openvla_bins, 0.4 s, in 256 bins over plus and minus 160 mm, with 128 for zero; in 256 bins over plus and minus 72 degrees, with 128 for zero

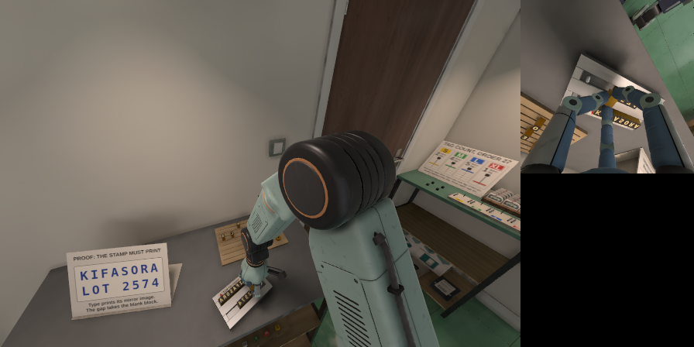R -21 400 619, -4 87 49, -75 30 -60, 11, tips 0 -6 145, 15 8 146, -15 8 146. Base. Camera 726, 0 -85 -52

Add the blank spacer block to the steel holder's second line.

129 136 133 125 126 131 0 128 128 128 128 128 128 128 128 128 128 128 128
